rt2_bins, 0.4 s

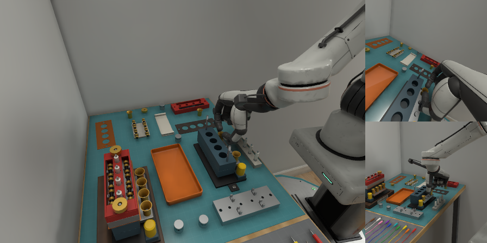R 514 -10 55, 18 -3 -98, 16 -99 6, 5, tips 25 47 153, 26 83 156, 9 64 90, -14 61 79, -31 59 72. Base. Camera 713 452 462, -13 -80 -59, -99 15 1

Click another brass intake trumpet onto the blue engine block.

0 129 128 134 128 129 128 255 128 128 128 128 128 128 128 128 127 128 128 128 128 128 128 128 128 128
